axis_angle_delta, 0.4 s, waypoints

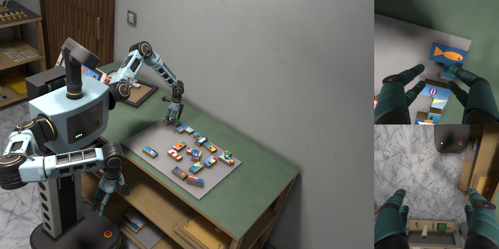R 461 -191 290, 0 0 -100, 0 100 0, 112, tips 19 -66 131, 19 66 131, -19 66 131, -19 -66 131. L 154 634 66, 0 0 -100, -16 99 0, 44, tips 19 30 131, 19 -30 131, -19 -30 131, -19 30 131. Base. Camera 1054 -806 1301, -39 70 -59, 81 57 15

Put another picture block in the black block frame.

right position: 0.0 0.0 0.0
left position: 16.0 -0.7 0.6; rotation: 0.02 0.00 -1.00 13.5; gripper: 4.4; thumb: 0.0 0.0 0.0; index: 0.0 0.0 0.0; middle: 0.0 0.0 0.0; ring: 0.0 0.1 0.0
base: 0.0 0.0 0.0
